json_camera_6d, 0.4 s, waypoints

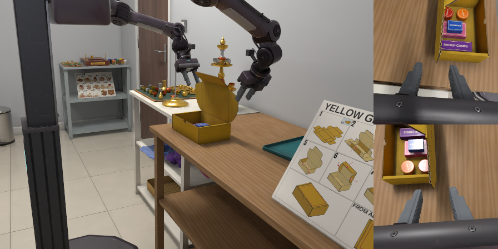R 216 -104 1290, -30 63 72, 86 -15 48, 40. L 30 -199 1609, 30 90 -32, -88 14 -45, 40. Base. Camera 456, 2 -96 -28
{"right": {"position": [0.216, -0.104, 1.290], "rotation": [-0.406, -0.766, 0.498, 0.865, -0.146, 0.481], "gripper": 0.040}, "left": {"position": [0.030, -0.199, 1.609], "rotation": [0.365, -0.418, -0.832, -0.880, 0.138, -0.455], "gripper": 0.040}, "base": [0.000, 0.000, 0.000]}

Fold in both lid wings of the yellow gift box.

{"right": {"position": [0.201, -0.074, 1.322], "rotation": [-0.398, -0.767, 0.503, 0.873, -0.147, 0.465], "gripper": 0.017}, "left": {"position": [0.044, -0.157, 1.594], "rotation": [0.367, -0.417, -0.831, -0.876, 0.145, -0.460], "gripper": 0.020}, "base": [0.000, 0.000, 0.000]}
